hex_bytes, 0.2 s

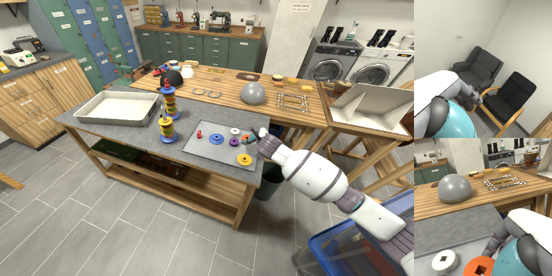R 229 608 610, -43 76 49, 75 -1 66, 33, tips 21 20 153, 22 93 154, 9 54 80. L -508 68 320, -52 52 68, 80 0 61, 119, tips 21 14 152, 30 -130 154, 6 -130 154. Base. Head -2 45. Camera 688, 0 70 71, 100 0 0

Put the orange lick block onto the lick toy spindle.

9BB6D182F89C808742D9780080080080080080080080D7EF800800800800800800000800800800800800800800800800800800800800800
